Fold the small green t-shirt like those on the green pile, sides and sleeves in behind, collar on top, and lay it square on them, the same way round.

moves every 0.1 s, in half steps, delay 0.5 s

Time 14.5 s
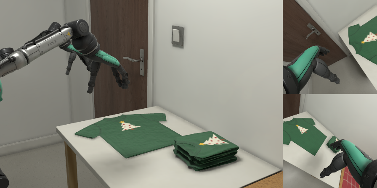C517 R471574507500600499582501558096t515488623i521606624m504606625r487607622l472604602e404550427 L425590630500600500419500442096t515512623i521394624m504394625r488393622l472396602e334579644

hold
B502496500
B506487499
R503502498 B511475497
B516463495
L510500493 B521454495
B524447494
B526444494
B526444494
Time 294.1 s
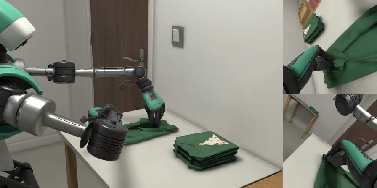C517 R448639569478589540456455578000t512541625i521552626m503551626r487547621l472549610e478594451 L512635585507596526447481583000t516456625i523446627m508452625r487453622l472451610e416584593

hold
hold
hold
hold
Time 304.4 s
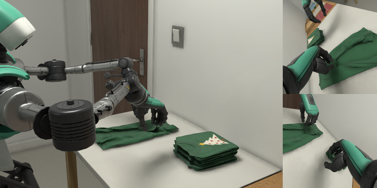C517 R508612518509599511563486576036t515521624i521572625m504572625r487573622l472575609e464567412 L492624581505599509449495586008t515465624i521441625m504442625r487441622l473440609e400586611

L459510522497500502500
L462512520498500504500
L477508512
hold
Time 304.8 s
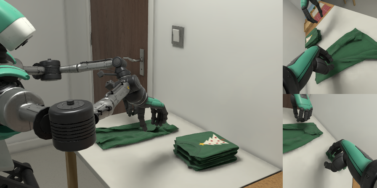C517 R508612518509599511563486576036t515521624i521572625m504572625r487573622l472575609e464567412 L485625586503600507449495586008t515465624i521441625m504442625r487441622l473440609e393587616

L500500500
hold
L499502498
L495510496
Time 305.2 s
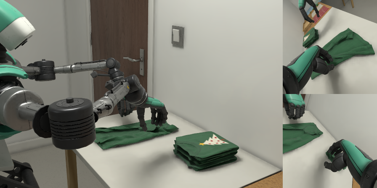C517 R508612518509599511563486576036t515521624i521572625m504572625r487573622l472575609e464566412 L477627589501600506449496586008t515465624i521441625m504442625r487441622l473440609e386588620

L491520494498500501500
L489524495
L489524495
L492522496498500501500
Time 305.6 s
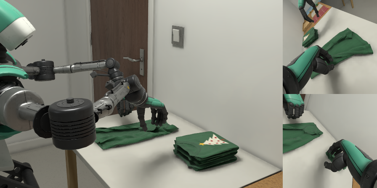C517 R508612518509599511563486576036t515521624i521572625m504572625r487573622l472575609e464566412 L477628589501600506449496586008t515465624i521441625m504442625r487441622l473440609e386588620

L495518496
L496516498
L498516497500500503500
L499514498
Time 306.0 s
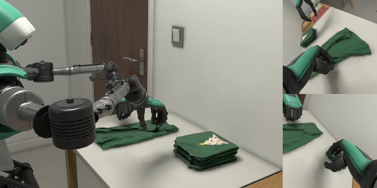C517 R508612518509599511563486576036t515521624i521572625m504572625r487573622l472575609e464566412 L475632588501600505450496586008t515465624i521441625m504442625r487441622l473440609e384591620

L500512497
L500510497
L501506494498500501500
L501502492
